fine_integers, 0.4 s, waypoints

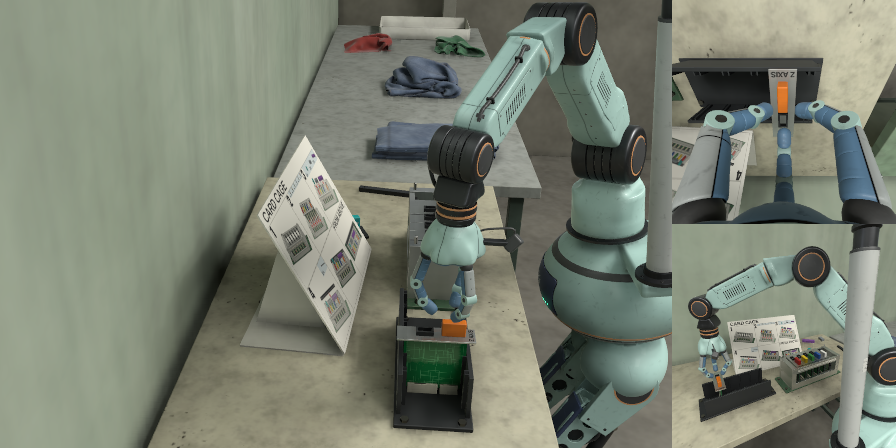R 315 476 1035, 0 -1 -100, 50 86 0, 30, tips 0 -23 146, 20 12 146, -20 12 147. Base. Camera 408 1546 1668, 7 -90 -42, -100 -8 1
31543,47591,103463,8178,30271,-61,3048,0,-2294,14629,2010,1156,14643,-2029,1204,14678,0,0,0

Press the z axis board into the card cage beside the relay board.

31542,47448,102071,8136,30478,-50,3059,0,-2251,14589,1943,1152,14691,-1929,1104,14678,-24,-34,2
